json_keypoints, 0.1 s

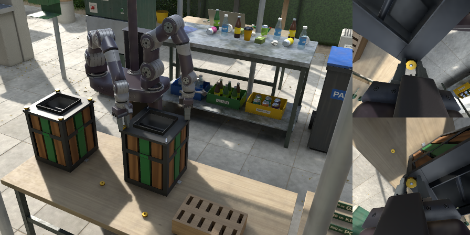R 332 170 369, 0 0 -100, -93 36 0, 29. L 86 416 371, 0 -1 -100, -88 -48 0, 29. Base. Camera 1566 1045 1323, -78 -36 -51, -44 90 2
{"right": {"points": [331.9, 170.1, 488.8, 354.7, 160.9, 368.9, 309.0, 178.7, 368.8]}, "left": {"points": [85.4, 417.2, 491.4, 64.1, 404.4, 371.5, 107.0, 427.7, 371.4]}, "base": [0.0, 0.0, 0.000]}

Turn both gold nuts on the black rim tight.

{"right": {"points": [331.4, 170.6, 490.0, 341.1, 166.5, 370.0, 321.0, 174.2, 370.0]}, "left": {"points": [85.5, 417.8, 493.1, 77.0, 412.5, 373.1, 94.7, 422.0, 373.1]}, "base": [0.0, 0.2, 0.000]}
